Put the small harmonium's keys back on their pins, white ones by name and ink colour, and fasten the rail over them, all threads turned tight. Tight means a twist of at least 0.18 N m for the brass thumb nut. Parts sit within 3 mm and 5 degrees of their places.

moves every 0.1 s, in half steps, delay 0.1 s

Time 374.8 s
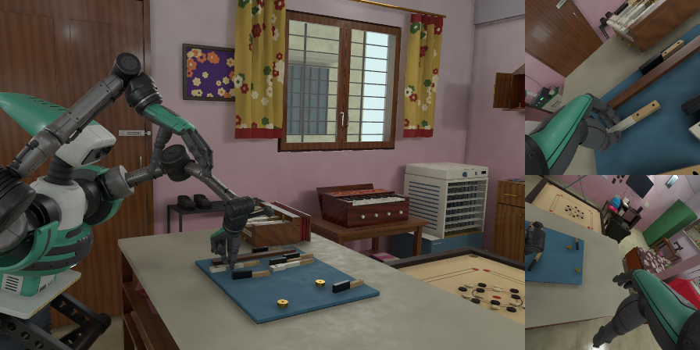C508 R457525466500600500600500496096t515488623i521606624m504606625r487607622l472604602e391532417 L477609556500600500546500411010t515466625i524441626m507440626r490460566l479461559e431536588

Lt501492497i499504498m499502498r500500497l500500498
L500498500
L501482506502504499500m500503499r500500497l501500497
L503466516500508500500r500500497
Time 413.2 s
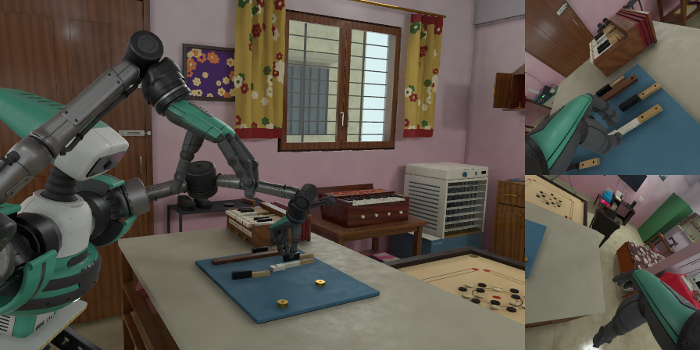C508 R481525412500600500600500494096t515488623i521606624m504606625r487607622l472604602e414532364 L521602561500600500551500414018t515470625i523436626m507436626r490459566l479461559e454546564

hold
hold
hold
L499514503
L499530503
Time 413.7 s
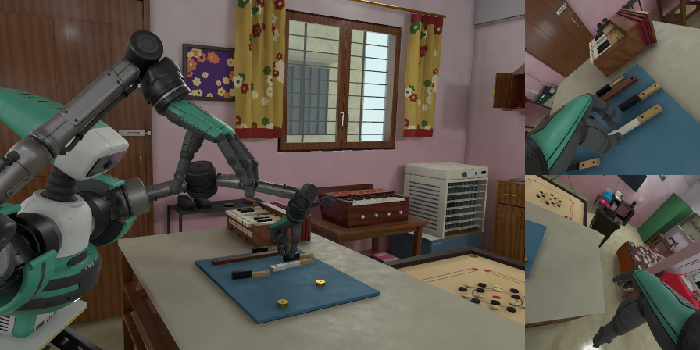C508 R481525412500600500600500493096t515488623i521606624m504606625r487607622l472604602e414532364 L521603561500600500551500414018t515470625i523436626m507436626r490459566l479461559e454546565

L501536502
L501530502t500497500i500505500m500504500
L500518500t500495500i500507500m500506500
Lt500495500i500507500m500506500
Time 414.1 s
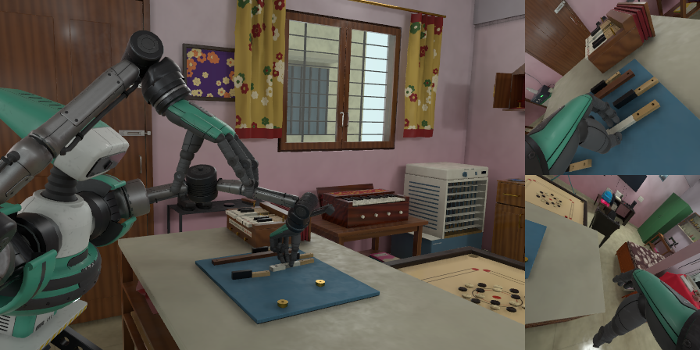C508 R481525412500600500600500494096t515488623i521606624m504606625r487607622l472604602e414532364 L521609561500600500551500414014t515468625i524439626m507438626r490459566l479461559e454549565

Lt500495500i500508499m500506499
Lt500498499i500504499m500502499
Lt501492497i499504498m500503498r500500499l500500499
L498496501r500500497l500500497
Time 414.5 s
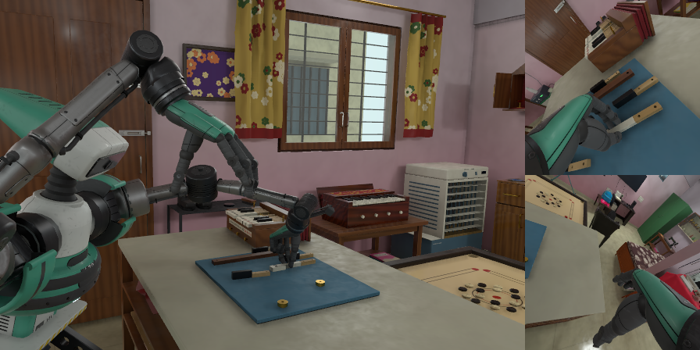C508 R481525412500600500600500494096t515488623i521606624m504606625r487607622l472604602e414532364 L521609561500600500551500414009t515468625i524444626m507442626r490459566l479461559e454549565

L498480505
L495460513t501493498r500500497l501499497
L486444535m499503499r500500497e482468522
L475438560501502502500
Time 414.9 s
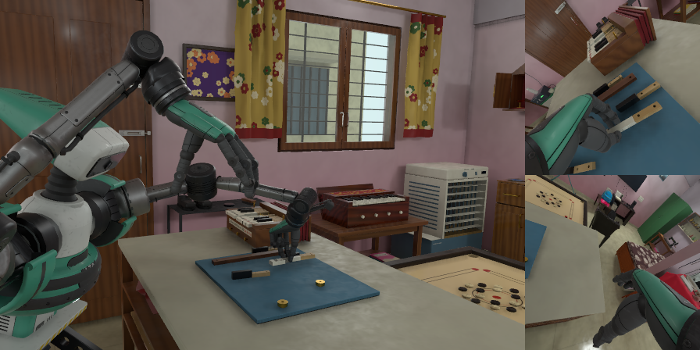C508 R481525412500600500600500493096t515488623i521606624m504606625r487607622l472604602e414532364 L520602565500600500551500414009t515466624i524443626m507442625r490459561l479460555e452545567

L469436585499504503500r500499498l500500498
L464440601499504503500
L460446612499504503500e449480557
L458452613499504503500e449480551
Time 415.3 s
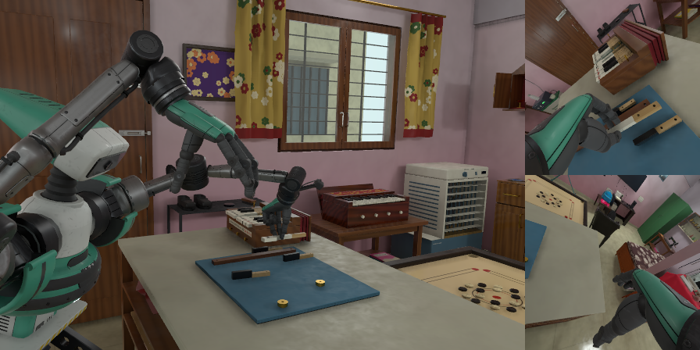C508 R481525412500600500600500494096t515488623i521606624m504606625r487607622l472604602e414532364 L512590585498600499549500413009t515466624i524443626m506442626r490459560l479460554e442540579

L459458614499504503500
L457466615499504503500
L458472617501504502500
L457478620501504502500
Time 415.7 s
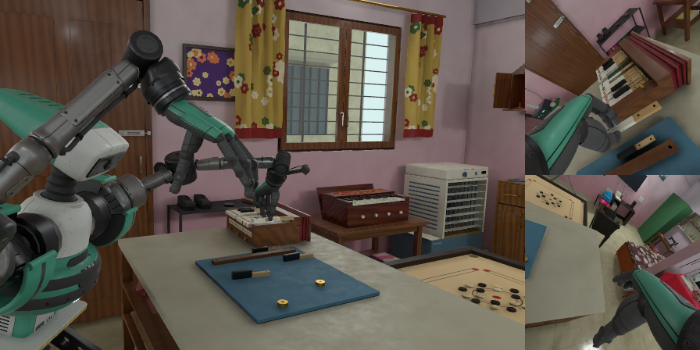C508 R481525412500600500600500493096t515488623i521606624m504606625r487607622l472604602e414532364 L505583606497600498546499411009t515466624i524443626m506442626r490459560l479460554e434539587

L458484622501504502500e463506529
L457492620499504503500e466504522
L458504617501504502500e477514522
L459514614502504504500e480526518
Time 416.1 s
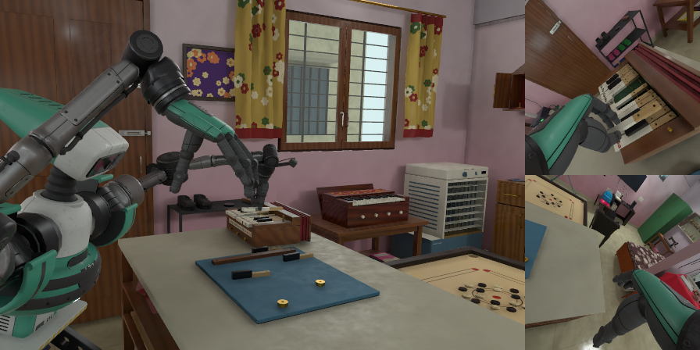C508 R481525412500600500600500494096t515488623i521606624m504606625r487607622l472604602e414532364 L496580631495600497543499410009t515466624i524443626m506442626r490459560l479460554e426541593

L464524601501504502500
L472528582
L481524558503502501500
L488518536503502501500
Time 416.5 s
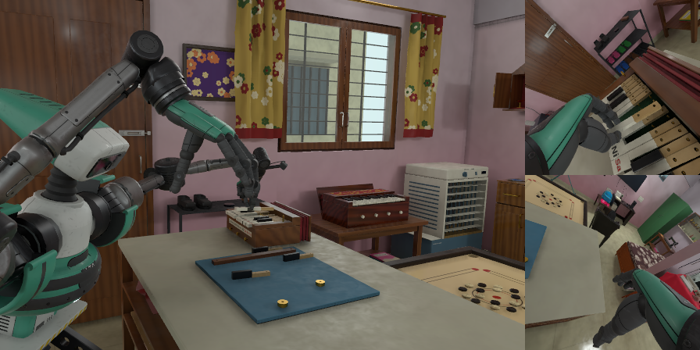C508 R481525412500600500600500494096t515488623i521606624m504606625r487607622l472604602e414532364 L488586652493600497541500409009t515466624i524443626m506442626r490459560l479460554e423546597

L495510518
hold
hold
hold
hold
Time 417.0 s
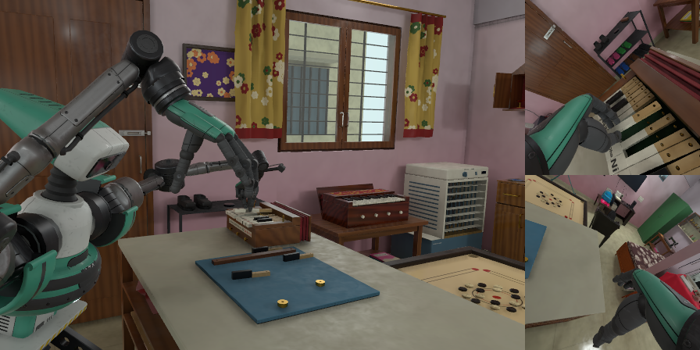C508 R481525412500600500600500494096t515488623i521606624m504606625r487607622l472604602e414532364 L487587654493600498541501409009t515466624i524443626m506442626r490459560l479460554e423547597

L500500500
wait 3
L502502499500498500500
L504504500503496501500
L504504500505494502500
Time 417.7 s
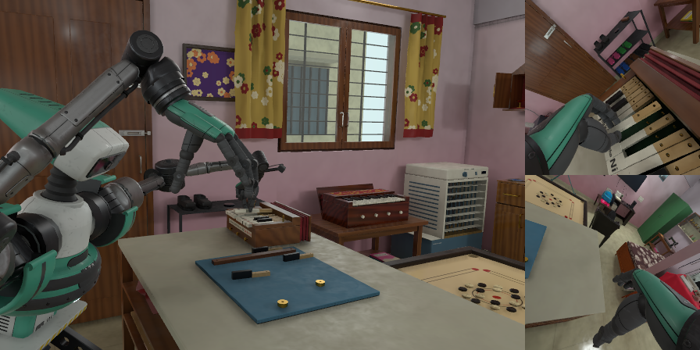C508 R481525412500600500600500494096t515488623i521606624m504606625r487607622l472604602e414532364 L487588654493600498541501409009t515466624i524443626m506442626r490459560l479460554e423547597

L503504501
L501504502
L501504502
L498504501
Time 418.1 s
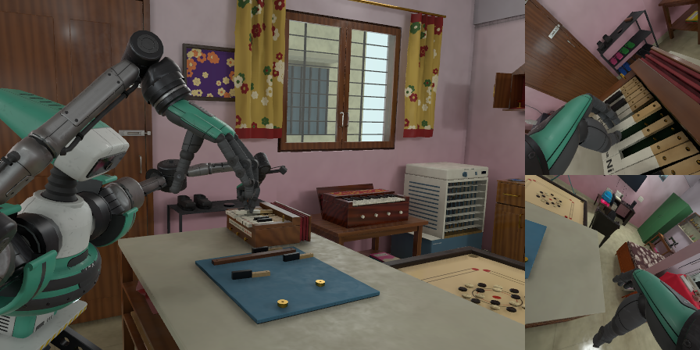C508 R481525412500600500600500494096t515488623i521606624m504606625r487607622l472604602e414532364 L488589655492600500543503410009t515466624i524443626m506442626r490459560l479460554e425547596

L498504501
L498506501
L499506503
L500506500
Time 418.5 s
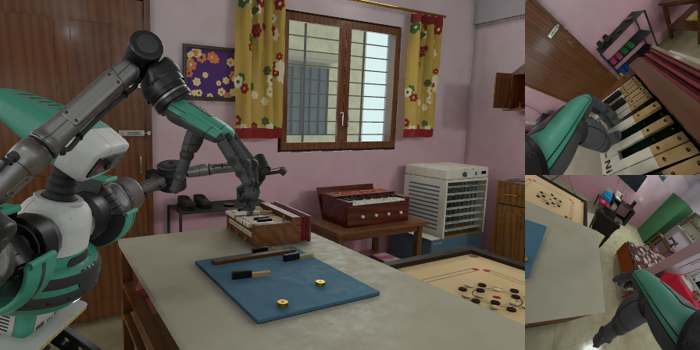C508 R481525412500600500600500494096t515488623i521606624m504606625r487607622l472604602e414532364 L488590655492600500543503410009t515466624i524443626m506442626r490459560l479460554e425548596

L501506497
L499506498
L498506501
hold
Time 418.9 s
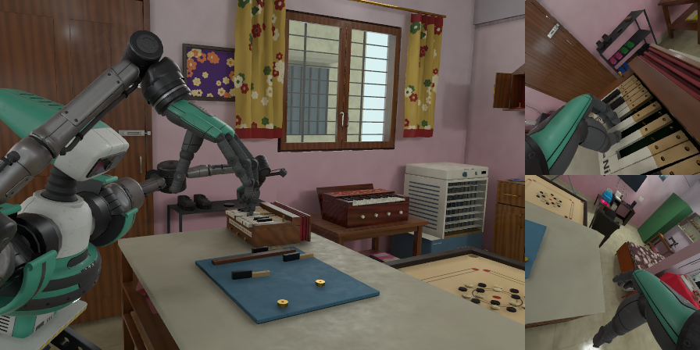C508 R481525412500600500600500494096t515488623i521606624m504606625r487607622l472604602e414532364 L488591655492600500543503410008t515466624i524443626m506442626r490459560l479460554e425548596

hold
hold
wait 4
L498504501505500496500i499506498r499500499
L497508499507500492500t500496499i499504499m500502499r500500499
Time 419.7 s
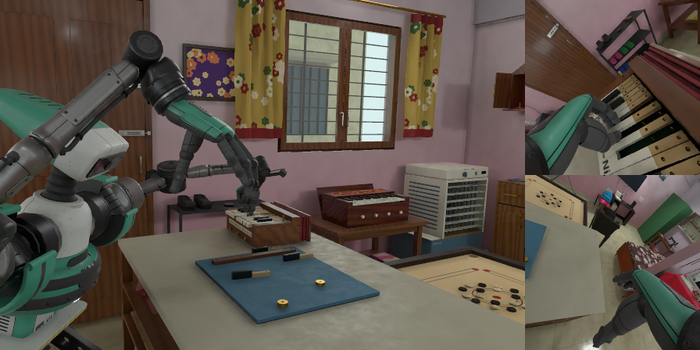C508 R481525412500600500600500493096t515488623i521606624m504606625r487607622l472604602e414532364 L488591655492600500543503410008t515466624i524442626m506442626r490459560l479460554e425548596

L496510497508502489500t500498500i500501500m500501500r500499500
L496510497506502490500t500501500i500499500m500499500r500500501
L497506499t500501500i500499500m500499500
Lt500502500i500498500m500498500
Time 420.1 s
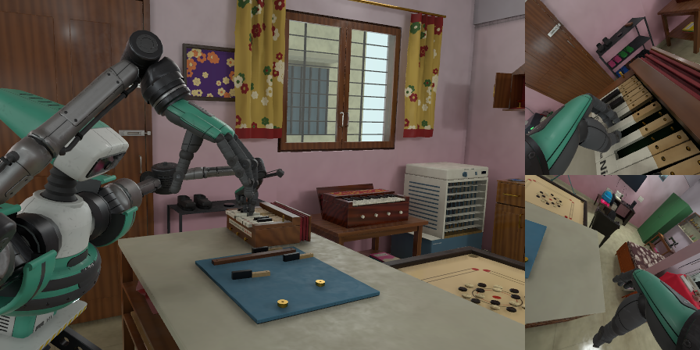C508 R481525412500600500600500494096t515488623i521606624m504606625r487607622l472604602e414532364 L488592655499600505543505410009t515466624i524441626m506441626r490458559l479460553e419550599

Lt500503500i500498500m500497500
L499502503500500500500t500506500i500496499m500495500
L499502503t500506500i500496499m500495500
L499500503i500496500m500495501
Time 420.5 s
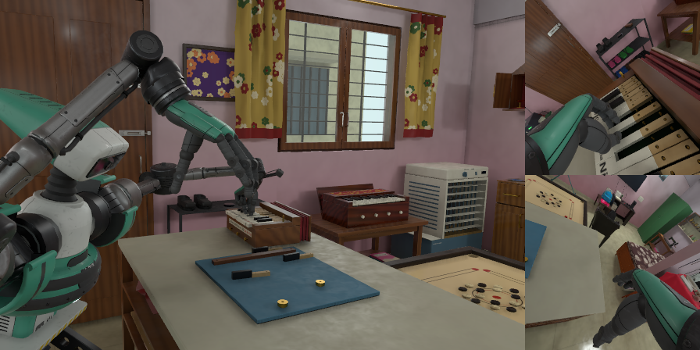C508 R481525412500600500600500493096t515488623i521606624m504606625r487607622l472604602e414532364 L488593655500600505543505410014t515469624i524439626m506439625r490459560l479460554e418551600

L500484500t500503500m500496501
L500468500i500498501
L500464500t500500501i500498500r500500501l500500501
L497468499t500498501i500499500m500501500r500501503l500500502
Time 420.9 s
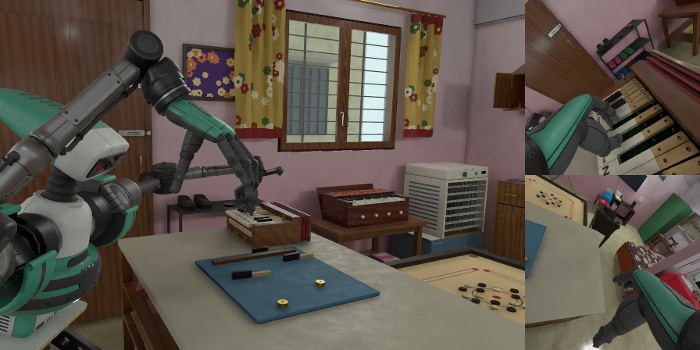C508 R481525412500600500600500494096t515488623i521606624m504606625r487607622l472604602e414532364 L488590655500600506543505410023t515473624i524435626m506434626r490459560l479460554e418550599

L499480498i500500499r500502503
Li500501500r500501503l500500502
L500500500r500500502
Lr500500502l500500502
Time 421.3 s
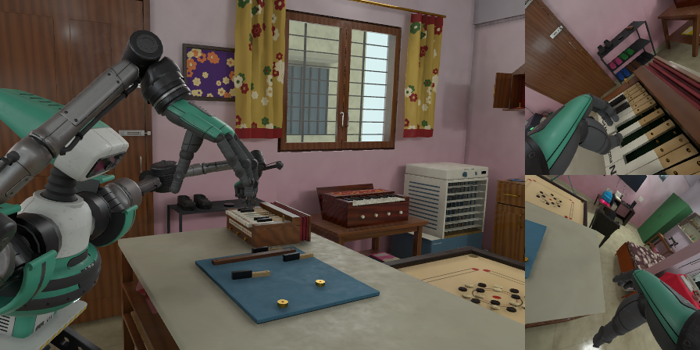C508 R481525412500600500600500494096t515488623i521606624m504606625r487607622l472604602e414532364 L488585655500600505543505410020t515471625i524435626m506435626r490460563l478460556e419549599

Lr500500502
Ll500500502
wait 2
L508496485t500499500i500501500m500501500l501501501
L517492466
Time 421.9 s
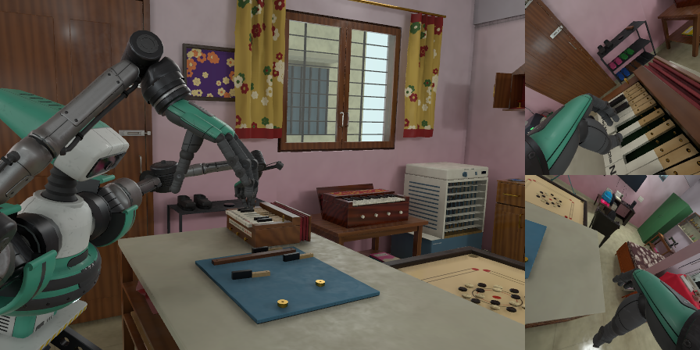C508 R481525412500600500600500494096t515488623i521606624m504606625r487607622l472604602e414532364 L488585655500600505543505410020t515471625i524436626m506435626r490460566l478460559e419549599

L529490444500498500500
L537492429
L547498412497498499500
L552504400496498500500
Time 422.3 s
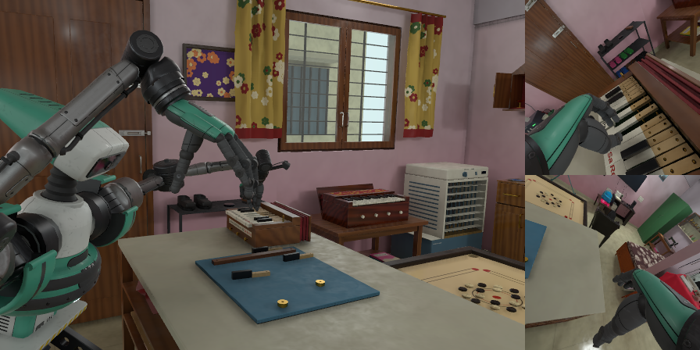C508 R481525412500600500600500493096t515488623i521606624m504606625r487607622l472604602e414532364 L496584639500600505544505410018t516470625i524436626m506436626r490460566l479461559e424547596

L554508395496496500500
L556514394
L555518397497498499500
L555522397
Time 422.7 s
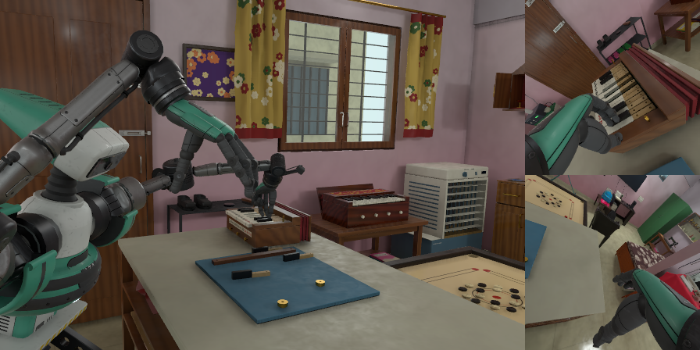C508 R481525412500600500600500493096t515488623i521606624m504606625r487607622l472604602e414532364 L507587617500600504546503411018t516470625i524437626m506436626r490460566l479461559e434546589

L555526397496498500500e559496448
L553528397496496500500
L551530401
L548532405497498499500
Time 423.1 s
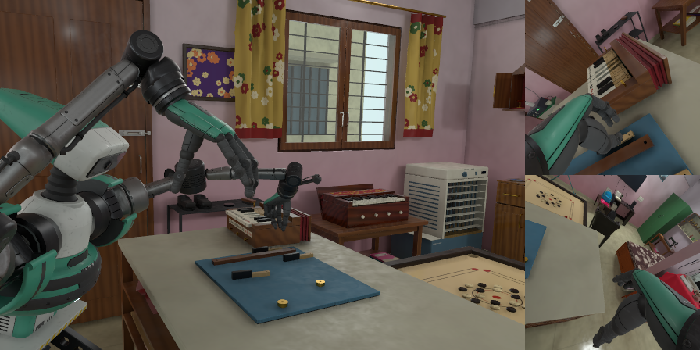C508 R481525412500600500600500493096t515488623i521606624m504606625r487607622l472604602e414532364 L518592598500600502548502412018t516470625i524437626m506436626r490460566l479461559e443545580

L543530418
L535526433497498499500
L525520450
L516512468
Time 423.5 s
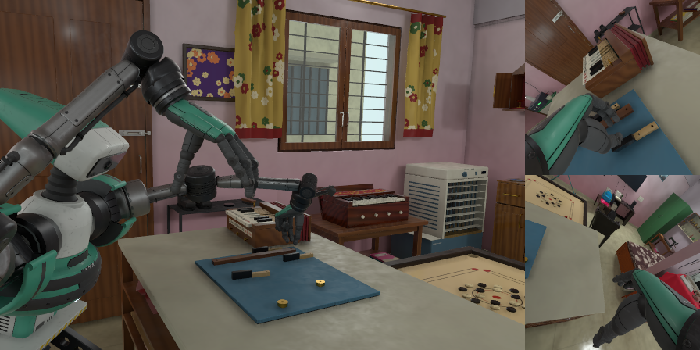C508 R481525412500600500600500493096t515488623i521606624m504606625r487607622l472604602e414532364 L526598582500600500549500413018t516470625i524437626m506436626r490460566l479461559e453549568

L508506485
hold
hold
hold
hold
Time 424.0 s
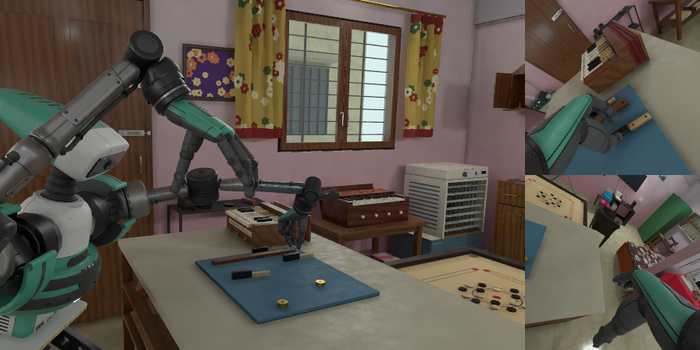C508 R481525412500600500600500494096t515488623i521606624m504606625r487607622l472604602e414532364 L528600579500600500549500413018t516470625i524437626m506436626r490460566l479461559e455550564

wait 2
L499514503
L499530503
L499538503
L500532500t499496500i500504500m500503500e504506498
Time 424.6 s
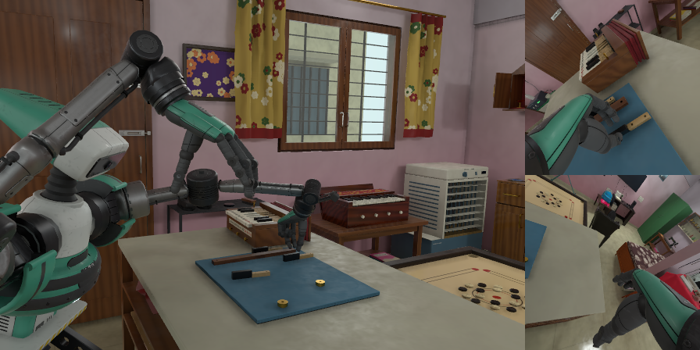C508 R481525412500600500600500493096t515488623i521606624m504606625r487607622l472604602e414532364 L528603579500600500549500413018t516470625i524437626m506436626r490460566l479461559e455552564

L500518500t499494500i500506500m500506500e503500496
L499504498t500494500i500507500
Lt500494500i500507500m500506500
Lt500496499i499503499m500502499
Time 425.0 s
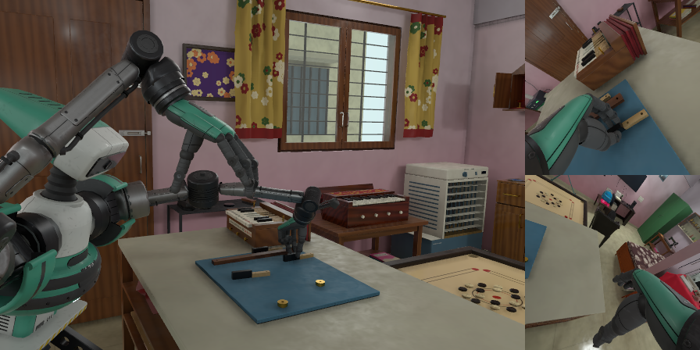C508 R481525412500600500600500494096t515488623i521606624m504606625r487607622l472604602e414532364 L528607579500600500549500413010t515466625i524441626m506441626r490460566l479461559e455553564

Lt501492497i499504498m500503498r500499498l500500499
L499498503t501491497i499503498r500500497l500500497
L496480506t501492498r500500497
L492460517t501493498r500500497l501500497
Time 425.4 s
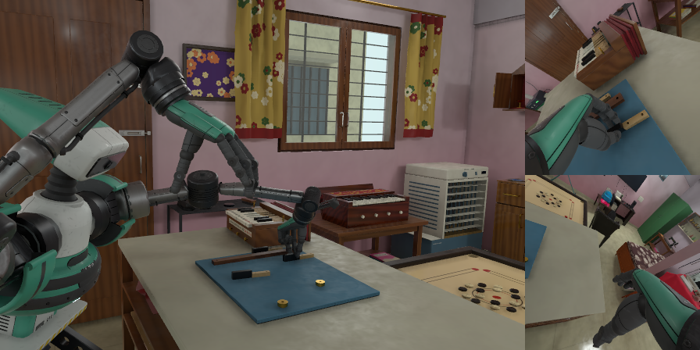C508 R481525412500600500600500493096t515488623i521606624m504606625r487607622l472604602e414532364 L528607579500600500549500413008t515465625i524442626m506442626r490460564l479461558e455553564

L483444539498500501500
L471436565499502503500
L460430585499504503500r500499498l500499498
L456432598
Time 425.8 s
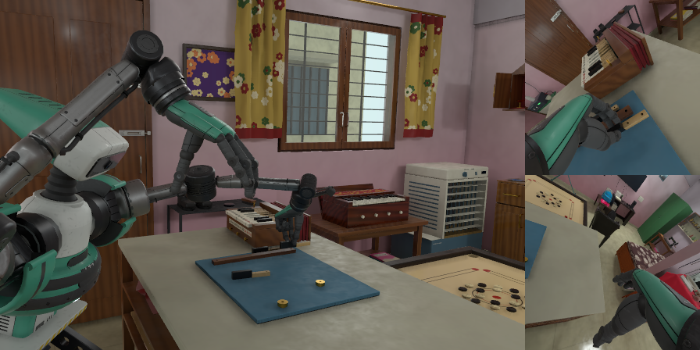C508 R481525412500600500600500494096t515488623i521606624m504606625r487607622l472604602e414532364 L523595589499600500548500412008t515465625i524442626m506441625r490460561l479461555e450547573

L453436606501504502500
L450444610501504502500e455478545
L449454612499504503500e457484540
L449464617499504503500e461490534
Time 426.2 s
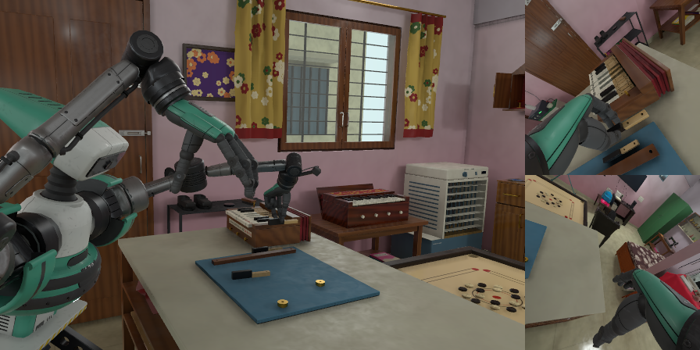C508 R481525412500600500600500494096t515488623i521606624m504606625r487607622l472604602e414532364 L515584609498600499546500411008t515465625i524442626m506441625r491459560l479460554e442543581

L447484618499506503500
L451496616501506502500
L456516603
L463528581501502502500
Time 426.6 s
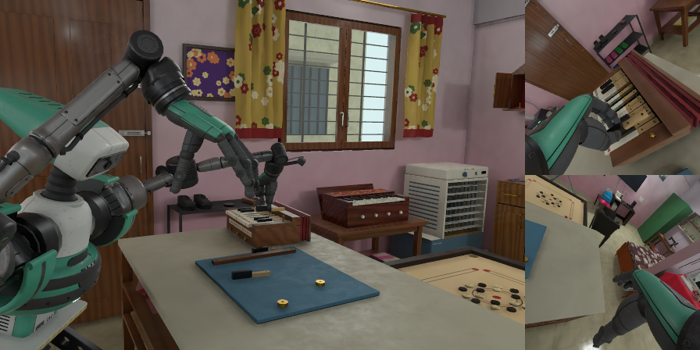C508 R481525412500600500600500494096t515488623i521606624m504606625r487607622l472604602e414532364 L504579633496600498542500409008t515465625i524442626m506441625r491459560l479460554e434543588

L475530556
L486524535503502501500
L492514517
hold
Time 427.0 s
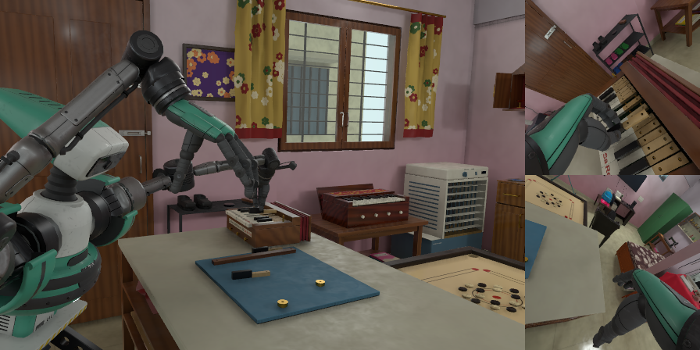C508 R481525412500600500600500493096t515488623i521606624m504606625r487607622l472604602e414532364 L498585646495600498541500409008t515465625i524442626m506441625r491459560l479460554e432546591

hold
hold
hold
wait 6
L503502501500498500500
